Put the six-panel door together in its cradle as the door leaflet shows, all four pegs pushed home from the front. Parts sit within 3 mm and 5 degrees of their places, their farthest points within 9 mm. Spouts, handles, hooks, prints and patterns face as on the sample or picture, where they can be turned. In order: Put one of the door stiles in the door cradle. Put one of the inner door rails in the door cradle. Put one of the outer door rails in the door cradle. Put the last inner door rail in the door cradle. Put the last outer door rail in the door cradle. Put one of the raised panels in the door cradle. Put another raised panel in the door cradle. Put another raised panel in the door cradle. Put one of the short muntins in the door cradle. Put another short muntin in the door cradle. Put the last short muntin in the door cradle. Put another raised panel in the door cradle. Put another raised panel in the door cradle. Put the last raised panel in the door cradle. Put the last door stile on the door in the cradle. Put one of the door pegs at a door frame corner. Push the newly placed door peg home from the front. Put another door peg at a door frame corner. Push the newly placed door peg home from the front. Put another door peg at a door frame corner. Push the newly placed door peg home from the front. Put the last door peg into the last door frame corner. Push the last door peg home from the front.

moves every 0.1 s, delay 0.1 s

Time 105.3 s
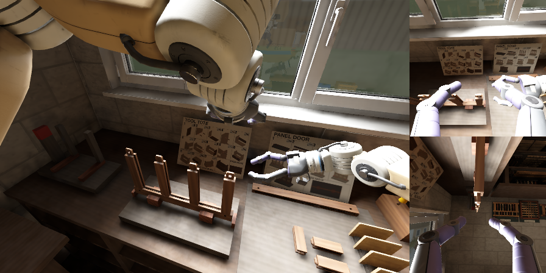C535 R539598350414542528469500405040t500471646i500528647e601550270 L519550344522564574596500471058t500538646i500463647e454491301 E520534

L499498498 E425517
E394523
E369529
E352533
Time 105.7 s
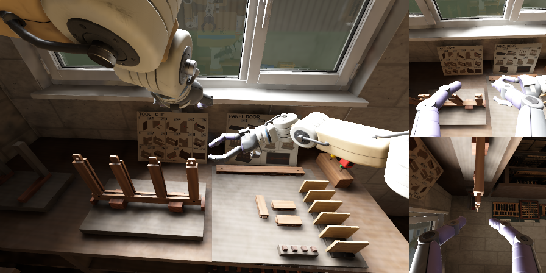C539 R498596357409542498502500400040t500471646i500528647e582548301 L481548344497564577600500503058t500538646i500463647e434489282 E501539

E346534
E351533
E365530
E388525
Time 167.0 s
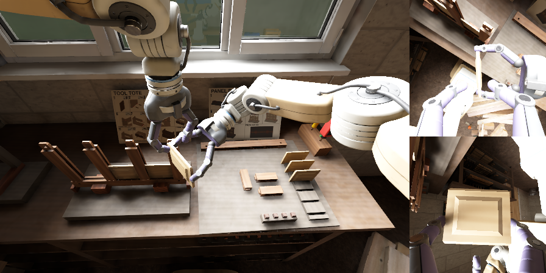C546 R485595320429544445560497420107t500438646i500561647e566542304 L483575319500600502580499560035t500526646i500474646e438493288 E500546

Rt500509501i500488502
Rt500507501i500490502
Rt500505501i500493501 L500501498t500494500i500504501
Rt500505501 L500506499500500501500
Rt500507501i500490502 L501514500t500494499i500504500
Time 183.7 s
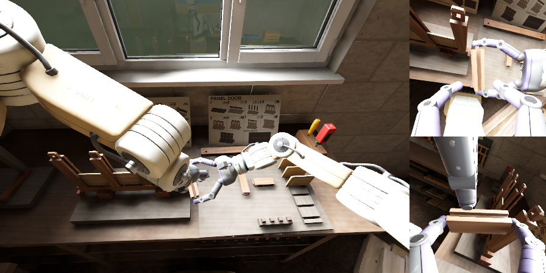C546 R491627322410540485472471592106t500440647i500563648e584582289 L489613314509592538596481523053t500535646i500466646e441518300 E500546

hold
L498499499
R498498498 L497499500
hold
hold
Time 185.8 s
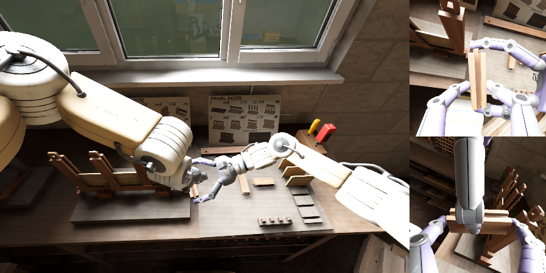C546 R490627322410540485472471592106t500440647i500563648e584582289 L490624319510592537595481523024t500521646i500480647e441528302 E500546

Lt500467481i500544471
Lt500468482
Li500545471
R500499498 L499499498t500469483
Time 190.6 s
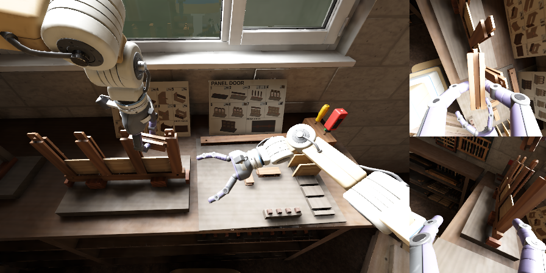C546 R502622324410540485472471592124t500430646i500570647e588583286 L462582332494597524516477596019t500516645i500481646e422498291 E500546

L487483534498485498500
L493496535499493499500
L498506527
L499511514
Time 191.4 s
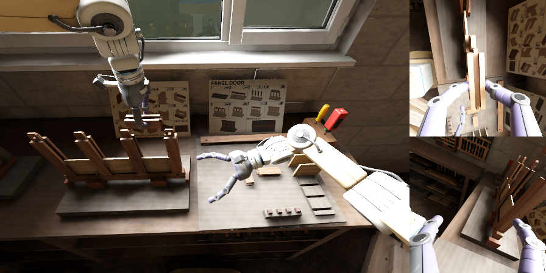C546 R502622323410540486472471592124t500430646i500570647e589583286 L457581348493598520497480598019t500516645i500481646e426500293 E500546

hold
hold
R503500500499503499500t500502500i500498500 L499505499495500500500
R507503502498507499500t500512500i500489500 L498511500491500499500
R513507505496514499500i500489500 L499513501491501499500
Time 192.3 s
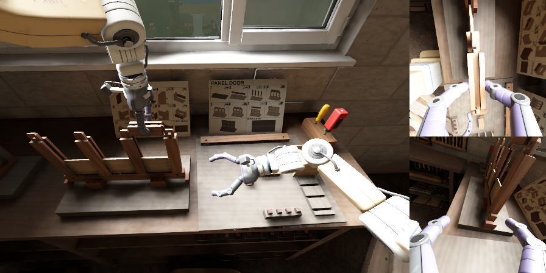C546 R508626328410543505495479598098t500442646i500557647e597591274 L457588349495600508497492600019t500516645i500481646e432507297 E500546

R527516514491531497500t500507500i500487500 L499514498
R526516515492532497500t500508500i500488500 L499511499
R527517515492532497500t500508500i500488500 L499507499
R526516515491531497500t500508500i500495500 L499504498
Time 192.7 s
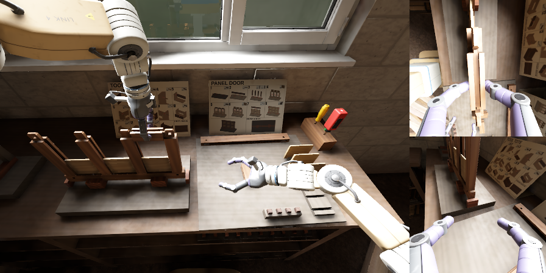C546 R521634336422550538539491592077t500449646i500543646e601599259 L457595349494600507497493600019t500516645i500481646e431510299 E500546

R525516516491532496500t500508500i500495500 Li500545469
R525516517491532496500t500508500i500497500
R524516516491532496500t500502500i500495500
R524516516491532496500t500513498i500478495e478508500
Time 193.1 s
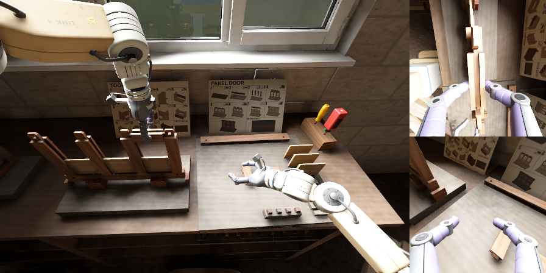C546 R535642345453562563580500559057t500461646i500534647e596604251 L456596349494600508497492600019t500517645i500481646e431511299 E500546

R524516516492531496500t500505500i500499500e479504508
R521517514493527496500t500502500i500501500e480502513
R516517510494521497500t500498501i500510502e483499516
R509516506496513498500
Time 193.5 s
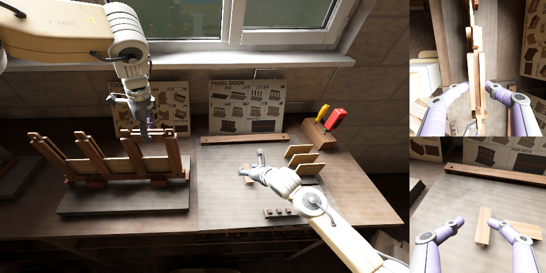C546 R546649351483571569597501523040t500468645i500524645e588606252 L457596349494600508497492600019t500517645i500481646e431511299 E500546

R502512503
R499506500
hold
R499499499
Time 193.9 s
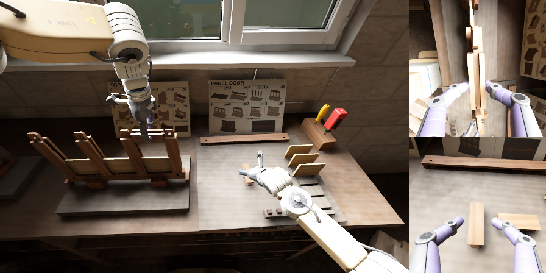C546 R550657354495574567600500507048t500467646i500532647e585606255 L457596349494600508497492600019t500517645i500481646e431511299 E500546

hold
R499500499 L500500498
R499506499 L500506498501500500500
R498514500 L499514498503500499500
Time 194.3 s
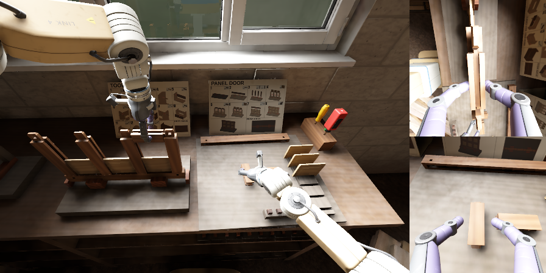C546 R549657354495574567600500508048t500467646i500532647e585606255 L457597349494600508497492600019t500517645i500481646e431511299 E500546

R498521500 L499523497504500499500
R498525500500501499500 L499529497505500499500
R498522499 L499533497505500500500
R497515498501500500500 L499533497505500500500
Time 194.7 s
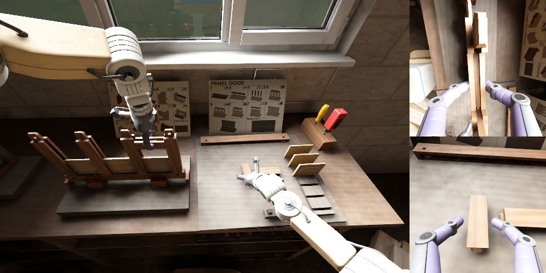C546 R549667354496575567600499507048t500467646i500532647e581606256 L456607349495599514497486599019t500517645i500481646e427515301 E500546

R498507498 L499532497505501499500
R499501499500500500500 L499528497505501499500
L499522498
L499517498
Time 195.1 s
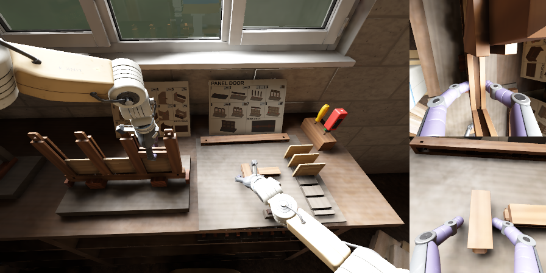C546 R548671354496574567600499507048t500467646i500532647e579606256 L456619348496598520498479598019t500517645i500481645e424522302 E500546

L499512498
L500508499e505504501
R500498499
hold
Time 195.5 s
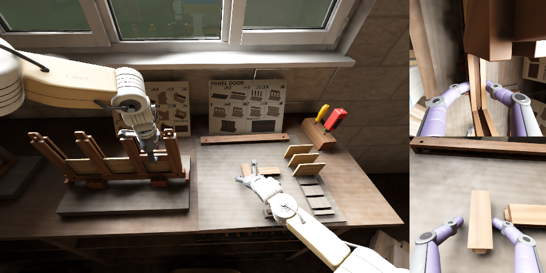C546 R548671354496574567600499507048t500467646i500532647e579606257 L456622349496598521498479598019t500517645i500482645e424525303 E500546

L499502499497500500500
L499499500495500500500
hold
hold
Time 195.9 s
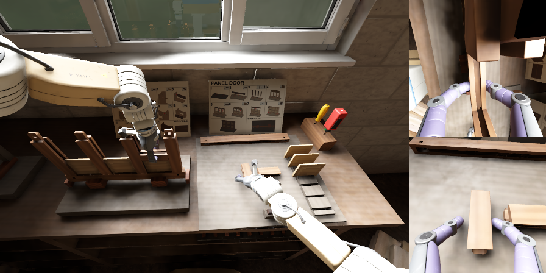C546 R548671354496574567600499507048t500467646i500532647e579606257 L456622349496599516498483599019t500517645i500482645e426525303 E500546

hold
R501498499t500505500i500495500
hold
R501499499t500505500i500495500
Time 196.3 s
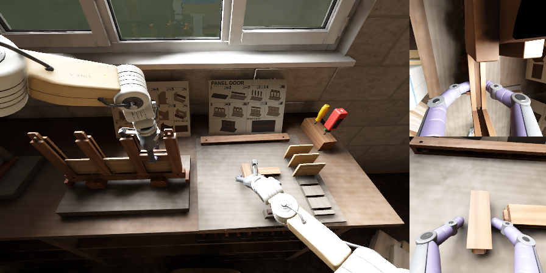C546 R549670354496574567600499507044t500469646i500530647e580606256 L456622348496599516498483599019t500517645i500482645e426525303 E500546

R502499499t500505500i500495500
Rt500505500i500495500
Rt500505500i500495500
Rt500505500i500495500
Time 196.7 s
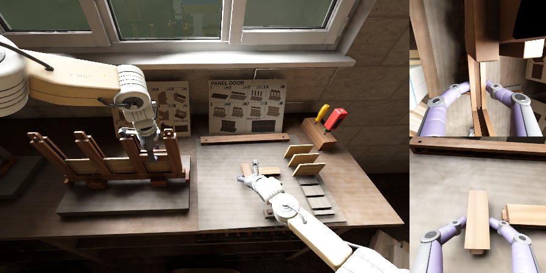C546 R549671354496574567600499507032t500475646i500524647e580606256 L456622348496599516498483599019t500517645i500482645e426525303 E500546

Rt500505499i500492498
Rt500516494i500476491
Rt500526488i500462480
Rt500529485i500459476
Rt500523490i500467484
R499497499t500516494i500476490 Lt500476489i500535481
R499491499t500513495i500479492 Lt500491497i500513495
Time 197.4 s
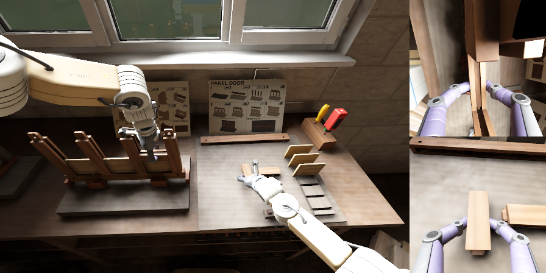C546 R549670354496574567600499507025t500479645i500521646e580606256 L456622348496599516498483599019t500517645i500482645e426525303 E500546

R500483499e507498501 Lt500501500i500499500
R499471498e511498500 Lt500503500i500498500
R496461498502498499500t500516494i500477490 Lt500505500i500496500
R485456494507491494500t500519493i500472488 Lt500516500i500485501
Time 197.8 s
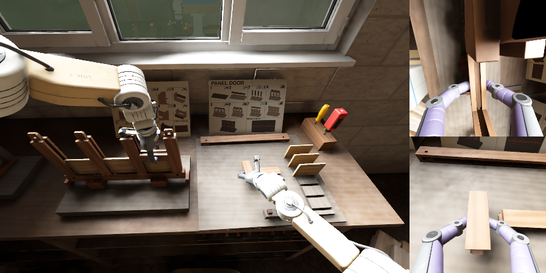C546 R548661354496574567600499507026t500478645i500521646e583606256 L456622348496599516498484599025t500521646i500479645e426525303 E500546

R473457489513483489500t500522491i500468485 L499497498t500515500i500483501
R464461486517478486500t500525489i500464481 L499492497t500510500i500490501
R460463485518476485500t500528486i500460477 L500485496
R461465485518476485500t500531484i500457473e509493511 L501477493
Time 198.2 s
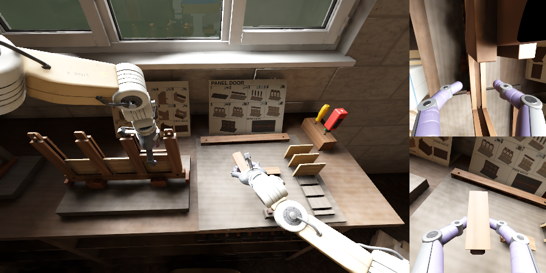C546 R536644349488561578593479531025t500479645i500520646e589605255 L456620348496599517498483599054t500535646i500465646e426524303 E500546

R460464484519475484500 L501471488
R460464485519475484500t500530485i500457474 L501473476
R461464485519475485500 L502477464
R461463485519475485500 L504475457498499500500
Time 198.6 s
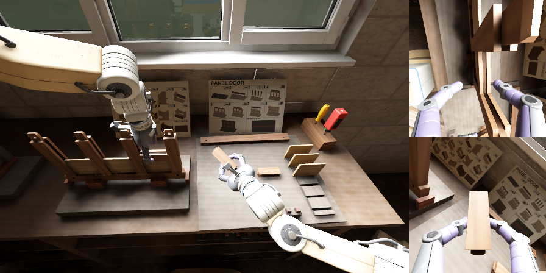C546 R518628343469543585568448551024t500480645i500521646e592602259 L457610340496598517498483598053t500535646i500465646e422516300 E500546

R460463486519475484500e504489519 L508468457496498499500
R461463486519475485500e503486524 L516459473494495499500
R462464486518476485500e503484526 L522452493491493498500
R462464487518476485500 L526450506489493498500e533475490
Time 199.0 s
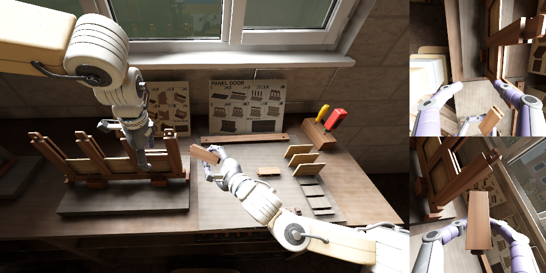C546 R501612338446529579533421551024t500480645i500520646e594598267 L462595327497599511493488599053t500535646i500465646e419506296 E500546

R461463488518475485500 L526451511490493498500e542476488
R465466488516477486500 L522461511492494498500e541485490
R470471488514480488500 L516472507494495498500e535495494
R479479492509486492500 L508490503497497499500
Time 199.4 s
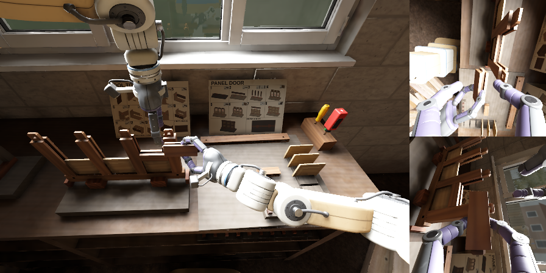C546 R484597332427524564498406534024t500480645i500520646e592589279 L472576331499600497483502598053t500535646i500465646e434497291 E500546

R486486495506491495500 L503505500499499499500
R493493497503496497500 L500507498
L499502498500500500500
hold
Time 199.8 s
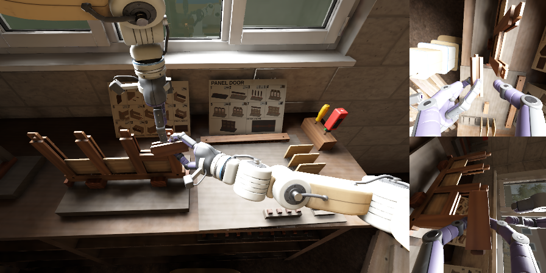C546 R479593330422525558488404525024t500480645i500520646e591583285 L474576332500600495481505598053t500535646i500465646e438498291 E500546

hold
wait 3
R500499499
hold
R500499499
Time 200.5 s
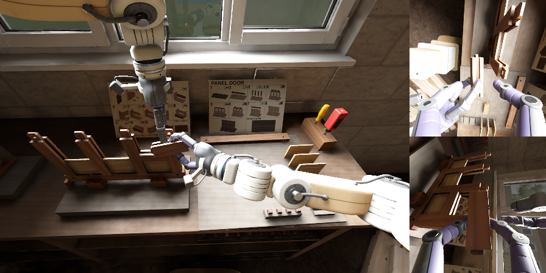C546 R479593330422525558488404526024t500480645i500520646e591583285 L474577332500600495481505598053t500535646i500465646e439498292 E500546

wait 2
L500504498500501499500t500495500i500505500
L500511497500501498500
L499521497499501497500t500495500i500505500
L499526497499502497500t500495500i500505500
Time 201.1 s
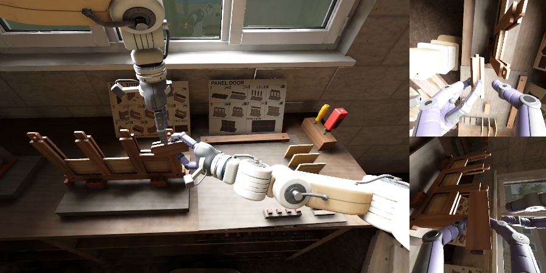C546 R479593330422525558488404526024t500480645i500520646e591583285 L474579332502600495482505598047t500532646i500468647e437499293 E500546

L500523497t500495500i500505500
L500515497t500495500i500505500
L501506498t500495500i500505500
L500500498t500495500i500505500
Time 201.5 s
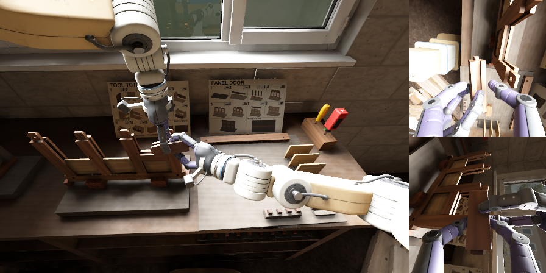C546 R479593330422525558488404526024t500480645i500520646e591583285 L474589331504600494484507598036t500526646i500474647e434505296 E500546

Lt500495500i500505500
Lt500495500i500505500
Lt500500501i500505500
Lt500499500i500501500
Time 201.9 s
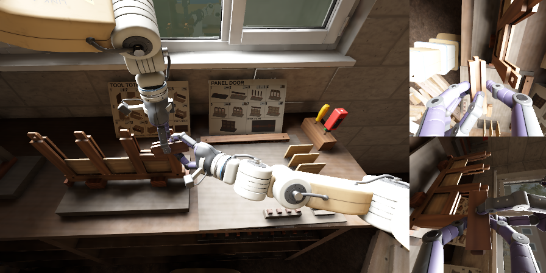C546 R479593330422525558488404526024t500480645i500520646e591583285 L474589331504600494484507598025t500521646i500479647e433505296 E500546

Lt500486495i500519493
Lt500474487i500535481
Lt500467481i500544471
hold
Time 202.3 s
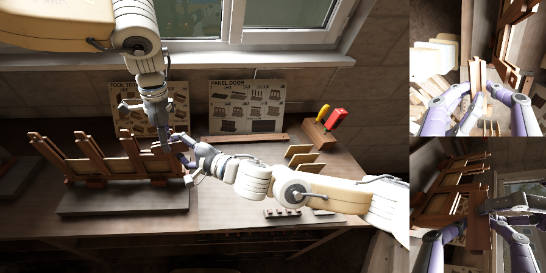C546 R479593330422525558488404525024t500480645i500521646e591583285 L474589331504600494484507598021t500519646i500481646e434505296 E500546

Lt500468482i500544472
L500499498
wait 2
B500497505
B499490519
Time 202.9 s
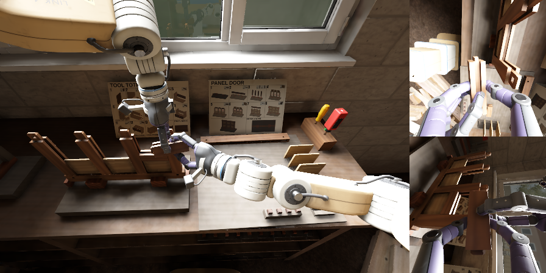C546 R479593330422525558488404525024t500480645i500520645e591583285 L474590331504600494484507598020t500518645i500482646e434505296 E500546

B498482536
L502498498 B498477546
B498478543
B499484531
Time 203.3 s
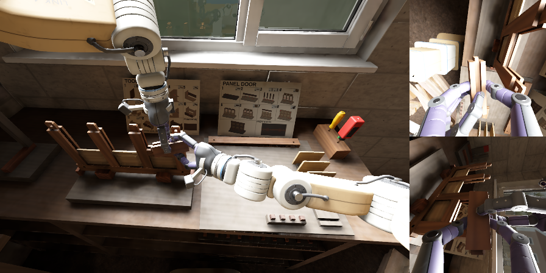C546 R479593330422525558488404525024t500480645i500520645e591583284 L475589331504600494484507598020t500518645i500482646e434505298 E500546

hold
hold
hold
hold
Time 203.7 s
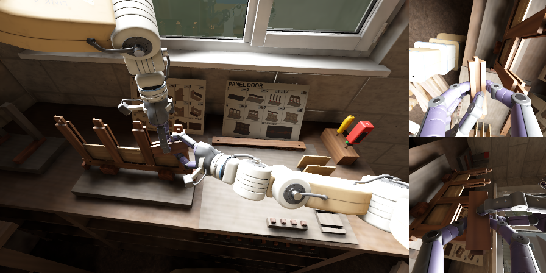C546 R479593330422525558488404525024t500480645i500520645e591583285 L474590331504600494484507598020t500518645i500482646e433505296 E500546

hold
hold
hold
hold
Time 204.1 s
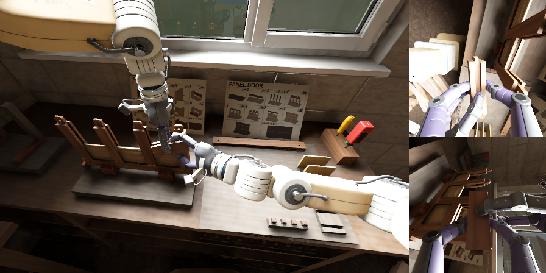C546 R479593330422525558488404525024t500480645i500520645e591583285 L474589331504600494484507598020t500518645i500482646e433505296 E500546

R499499499500500500500
R499502498e497513492 L499502498e501508502
R500509498e493534481 L500509498e500520504
R500517498e489546476 L500517498500500500500e500530505
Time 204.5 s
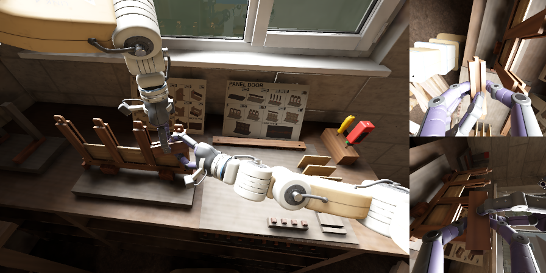C546 R479593330422524558488404525024t500479645i500520645e591585284 L474590331504600494484507598020t500518645i500482646e434505297 E500546

R500521499e487545477 L499521499e500533505
R499520499e486541479 L499520499e500532505
R499515499e486535483 L499515498e501528504
R500507499e487523486 L500507498e501519503
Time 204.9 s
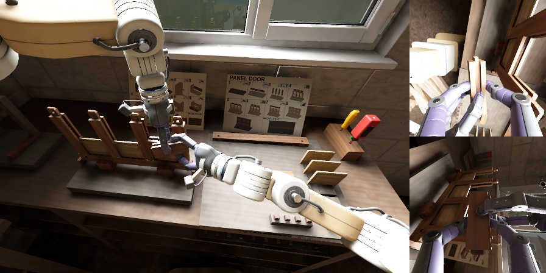C546 R479593330422524558488404525024t500480645i500520645e586596273 L474590331504600493484507598020t500518645i500482646e433511299 E500546

Re491510491
hold
hold
R500499499
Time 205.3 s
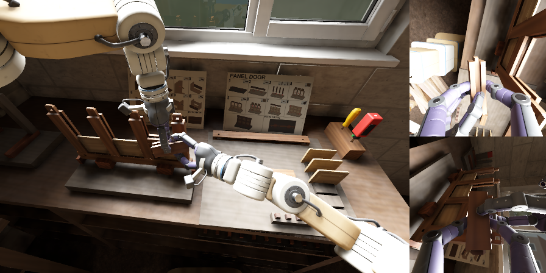C546 R479593330422524558488404525024t500480645i500520645e582600268 L475590331504600493484507598020t500518645i500482646e433513300 E500546

Rt500525488i500462478
Rt500511496i500482493
Rt500499500i500501500
Rt500498500i500503500
Rt500496500i500504500
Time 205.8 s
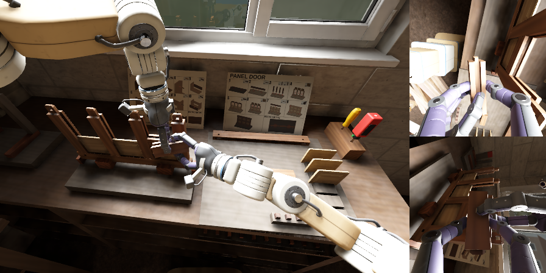C546 R479593330422524558488404525028t500477645i500522646e582600268 L475590331504600493484507598020t500518645i500482646e433513300 E500546

Rt500490500i500510500
Rt500489501i500511501
Rt500493501i500508501
Ri500503501
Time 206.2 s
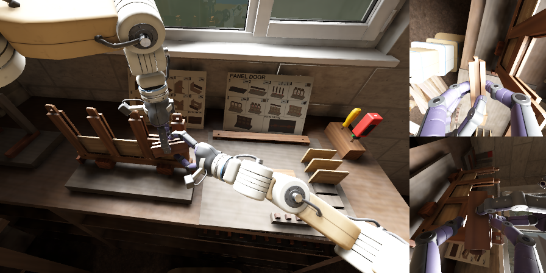C546 R479593330422525558488404525045t500468645i500530646e582600268 L475590331504600494484507598019t500517645i500481646e433513300 E500546

Rt500501500
Rt500501500
R504497495
R510496491
R519495486501499500500
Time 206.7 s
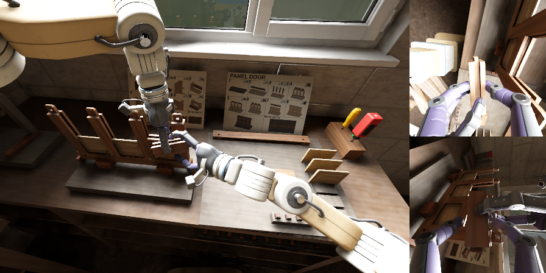C546 R481592329422525558488404525050t500467646i500533647e583600268 L475590331504600494484507598019t500517645i500481646e433513299 E500546

R529494483502497500500 L499498498
R537502490507491500500 L495496499501501500500
R542514502513484500500 L490493501502502501500e494491496
R546522511517478500500 L480488504504503501500e488481492
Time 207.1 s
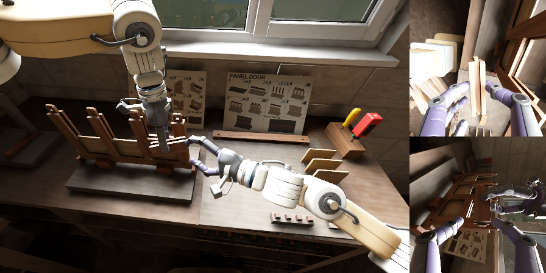C546 R494593325417521552486402517050t500467646i500533647e597598264 L473589332504600495485506599019t500517645i500481646e432512300 E500546

R550526515520474499500 L467482507506504502500e480473487
R553527516521472498500 L456476509507506502500e475468482
R553526516520472496500 L449472510508508503500e472472480
R552525516520473492500 L446471511509508503500e470479480
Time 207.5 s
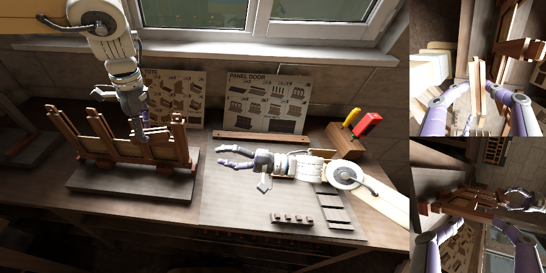C546 R516605331403512521484403482050t500467646i500533647e613586266 L457581336501600504493496600019t500517645i500481646e422501294 E500546

R549524515520475488500 L447472511509508503500
R547521514519478484500 L448472511509508504500
R546518514520480480500 L451473511508507504500
R544517513520481476500 L462480519507505503500
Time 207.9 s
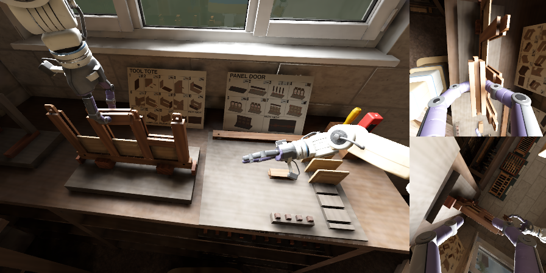C546 R538615336404527492480416449050t500467646i500533647e609567286 L435569341497598517505483598019t500517645i500481646e409493284 E500546

R543516512520482474500 L475487530505504502500
R542517511520483473500 L489496535
R541518510520483474500 L500504532501501501500
R541518509519483474500 L504510520t500470484i500545471
